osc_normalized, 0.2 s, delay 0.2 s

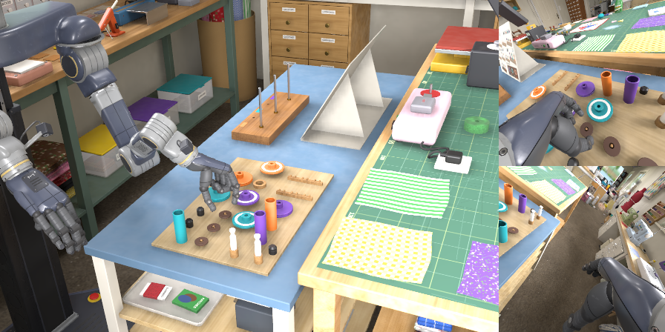R 457 -259 172, 0 0 -100, 100 0 0, 96, tips 15 -12 123, 21 106 124, 4 106 125, -13 107 122, -28 104 102. L 569 132 53, 29 -18 -94, -51 -86 0, 26, tips 15 -18 124, 15 -75 125, 6 -44 74, -10 -40 66, -21 -39 60. Base. Camera 1282 -827 808, -48 73 -48, 85 53 -5

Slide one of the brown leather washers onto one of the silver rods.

[0.000, 0.000, 0.000, 0.000, 0.000, 0.000, -1.00, 0.000, 0.000, 0.000, 0.000, 0.000, 0.000, 0.000, 0.000, 0.000, 0.000, 0.000, 0.000, 0.000, 0.000, 0.000, 0.002, 0.001, -0.078, 0.000, 0.000, 0.000, 0.45, 0.000, 0.000, 0.000, 0.000, 0.000, 0.000, 0.000, 0.000, 0.000, 0.000, 0.000, 0.000, 0.000, 0.000, 0.000, 0.000, 0.000, 0.000]
